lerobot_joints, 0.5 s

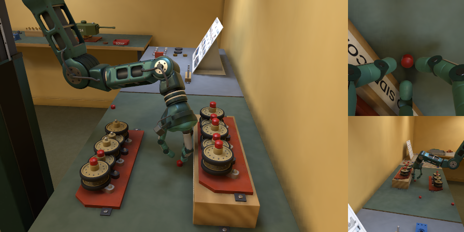R joints 11 16 88 -30 -74 -130, 514 -133 44, 6 0 -100, -52 85 -3, 30, tips 0 -23 152, 20 12 152, -20 12 153. Torso joints 725. Base. Camera 545 -786 500, -7 89 -46, 100 9 2
{"j1.pos": 10.6, "j2.pos": 16.2, "j3.pos": 88.2, "j4.pos": -29.5, "j5.pos": -74.1, "j6.pos": -130.4, "grip.pos": 20, "thumb_x.pos": 0.0, "thumb_y.pos": -23.1, "thumb_z.pos": 152.4, "index_x.pos": 19.9, "index_y.pos": 11.5, "index_z.pos": 152.3, "middle_x.pos": -20.4, "middle_y.pos": 11.8, "middle_z.pos": 152.7, "t1.pos": 725.1, "forward.pos": 0.0, "left.pos": 0.0, "turn_left.pos": 0.0}

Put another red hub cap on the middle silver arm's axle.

{"j1.pos": 10.7, "j2.pos": 15.8, "j3.pos": 85.5, "j4.pos": -30.0, "j5.pos": -71.3, "j6.pos": -128.9, "grip.pos": 20, "thumb_x.pos": 0.0, "thumb_y.pos": -23.2, "thumb_z.pos": 152.4, "index_x.pos": 20.1, "index_y.pos": 11.4, "index_z.pos": 152.3, "middle_x.pos": -20.6, "middle_y.pos": 11.7, "middle_z.pos": 152.7, "t1.pos": 725.1, "forward.pos": -0.1, "left.pos": 0.0, "turn_left.pos": 0.0}
